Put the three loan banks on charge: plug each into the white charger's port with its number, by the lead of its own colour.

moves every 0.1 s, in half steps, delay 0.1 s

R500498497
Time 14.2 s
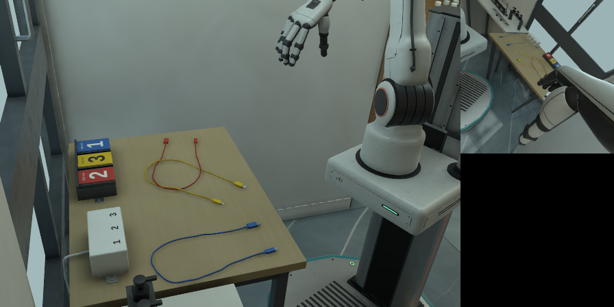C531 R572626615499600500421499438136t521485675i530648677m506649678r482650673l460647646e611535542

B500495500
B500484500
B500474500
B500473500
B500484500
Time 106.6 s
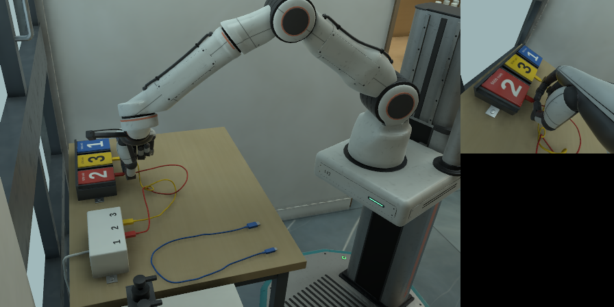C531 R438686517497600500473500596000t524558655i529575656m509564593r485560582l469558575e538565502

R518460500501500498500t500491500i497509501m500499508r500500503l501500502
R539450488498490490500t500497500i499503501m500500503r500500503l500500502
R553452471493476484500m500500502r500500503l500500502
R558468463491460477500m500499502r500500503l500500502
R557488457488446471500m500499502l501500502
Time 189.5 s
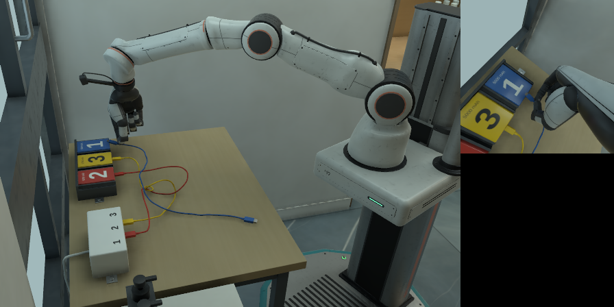C531 R425685557514589457472545585000t524558655i527574658m509563596r486559585l469557577e528587535

Ri501492495m500500497r500501498
Rt501506497i500494496m500500498
Ri500493496
Rt501507496m500500501
R503498503t502508496i502492495
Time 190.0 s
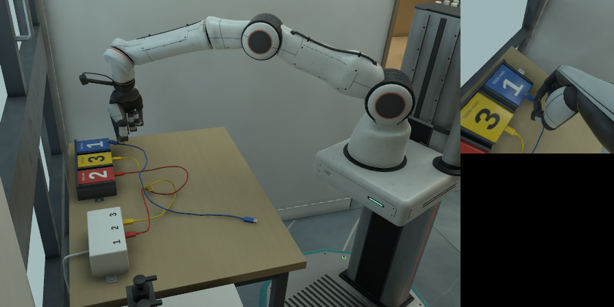C531 R425685557514589457472545585000t523558655i526574658m509563593r486560583l470558575e528587535

R503500503m500501500
Rt502509495i502491494m500501499r500500499l500501499
Rm500501498r500501498
Rt502510495i502490494m500500498l500501498
Rm500500498r499501498
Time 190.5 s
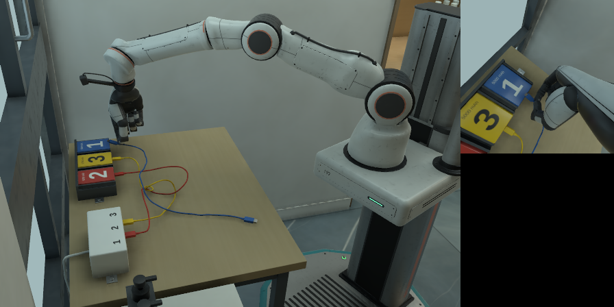C531 R425685557514589457472545585000t524558655i527574658m509564592r486560582l469559574e528587535

Rm500500498
Rt501508496i500492495
Rt500505498i499495497m500500502r500499501l501499501
Rm500499504r500499503l501499503
Rt501506497i501494497m500499505r500499504l501499503
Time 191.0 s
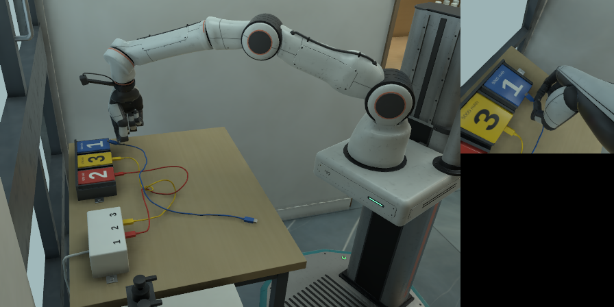C531 R425685557514589457472545585000t523558655i526574658m509564590r485560581l469559573e528587535

R503498500500504500500t502506497
R504498495500512500500i502493496m500500501
R505496494500520500500t502507496i502492495m500500499r500500499
R506496492500522500500t502508496r500500498l501500499
R506498492500522500500i501491495m500501498r500501498
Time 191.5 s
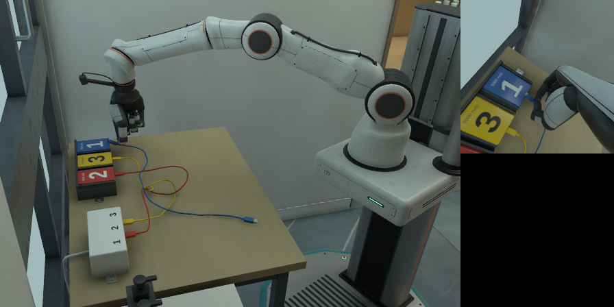C531 R425685556511589456479545587000t524558655i527574658m509562594r486559584l469558576e528587534

R505498491500520500500t501509495i501491494
R504498493500516500500t502510495i502490494m500501498r500501498l500501499
Ri502490494m500500498l500501498
Rm500500498r500501498
Rt501507497i500493496
